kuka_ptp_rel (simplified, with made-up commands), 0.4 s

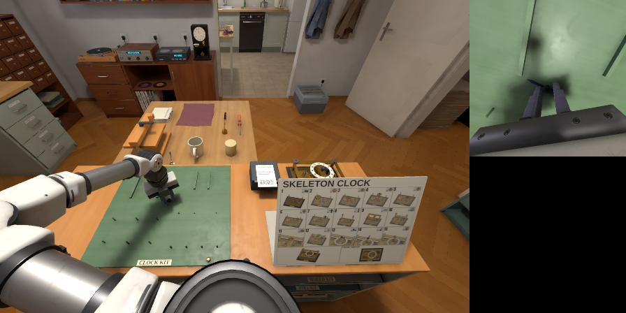R joints -78 104 118 105 81 60 -49, 647 255 25, -1 -2 -100, 48 -88 1, 22. Torso joints 669. Base. Camera 251 -2 662, 70 -2 -71, -3 -100 0

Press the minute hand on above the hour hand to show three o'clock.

PTP_REL {A1 -0.25, A2 0.59, A3 -0.58, A4 0.36, A5 -0.56, A6 0.40, A7 0.31}
GRIP(0.1)
